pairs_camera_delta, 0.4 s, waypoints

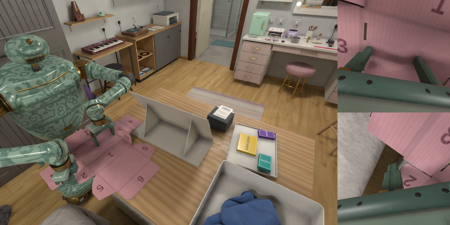R -421 304 782, 1 78 62, -13 -61 78, 0. L -348 142 975, 2 78 62, -61 50 -61, 93. Base. Camera 727, -2 -78 -62

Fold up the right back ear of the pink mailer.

R: position x=+4 y=-15 z=-8 rotation rx=+0.2 ry=-0.1 rz=-0.1 | L: position x=+0 y=+11 z=+9 rotation rx=+0.4 ry=-0.4 rz=-0.2 grip=+2 | base forward=+0 left=+0 turn_left=+0.0
